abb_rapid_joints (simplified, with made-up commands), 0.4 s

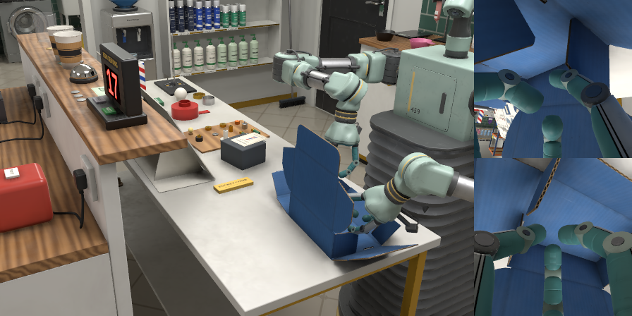R joints 94 20 -89 119 -130 104 165, 421 -9 900, 17 9 -98, 13 98 12, 13, tips 0 -16 145, 13 7 143, -11 6 143. L joints 60 54 -61 111 -117 76 93, 505 171 852, 24 -55 -80, 49 78 -39, 12, tips 0 4 148, 16 -9 108, -16 -10 108. Torso joints 285. Base. Camera 1259 970 1531, -43 -80 -42, -88 47 0
T_ROB_R: MoveAbsJ [93.6,19.6,-89.5,119.3,-129.9,104.2,165.2], v10, fine, tool0;
T_ROB_R: g_MoveTo 13.1;
T_ROB_R: Set_thumb [0.0,-16.4,144.6];
T_ROB_R: Set_index [12.6,7.3,143.4];
T_ROB_R: Set_middle [-11.1,6.3,143.4];
T_ROB_L: MoveAbsJ [59.7,53.9,-60.6,111.4,-116.6,75.9,93.2], v10, fine, tool0;
T_ROB_L: g_MoveTo 11.9;
T_ROB_L: Set_thumb [0.0,4.4,148.4];
T_ROB_L: Set_index [16.2,-9.0,108.4];
T_ROB_L: Set_middle [-16.1,-9.8,108.4];
Set_torso [284.9];
Set_base [0.0,0.0,0.0];

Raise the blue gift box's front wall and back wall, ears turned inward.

T_ROB_R: MoveAbsJ [92.7,25.7,-90.5,127.2,-132.4,101.4,162.1], v100, fine, tool0;
T_ROB_R: g_MoveTo 26.2;
T_ROB_R: Set_thumb [0.0,-21.5,147.0];
T_ROB_R: Set_index [18.6,11.0,146.7];
T_ROB_R: Set_middle [-18.0,10.1,146.7];
T_ROB_L: MoveAbsJ [59.3,53.7,-60.7,110.7,-116.2,75.7,92.6], v10, fine, tool0;
T_ROB_L: g_MoveTo 12.6;
T_ROB_L: Set_thumb [0.0,4.3,148.0];
T_ROB_L: Set_index [15.7,-9.4,108.0];
T_ROB_L: Set_middle [-16.1,-9.9,108.5];
Set_base [-0.1,0.0,0.0];
